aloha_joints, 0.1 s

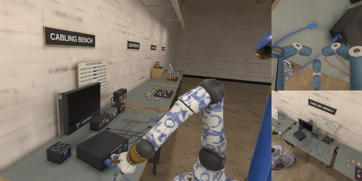R joints -63 12 -28 129 123 -33 -17, 470 138 143, 57 -25 -78, 8 -93 35, 24, tips 0 -20 133, 17 10 133, -17 10 133. Torso joints 530. Base. Camera 206 747 702, 29 -92 -24, -95 -32 6
[-1.095, 0.210, -0.490, 2.254, 2.147, -0.570, -0.303, 0.17, 0.000, -0.020, 0.133, 0.017, 0.010, 0.133, -0.017, 0.010, 0.133, 0.530, 0.000, 0.000, 0.000]

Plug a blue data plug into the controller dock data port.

[-1.091, 0.253, -0.417, 2.201, 2.283, -0.574, -0.341, 0.17, 0.000, -0.020, 0.133, 0.016, 0.009, 0.132, -0.018, 0.010, 0.133, 0.530, 0.000, 0.000, 0.000]
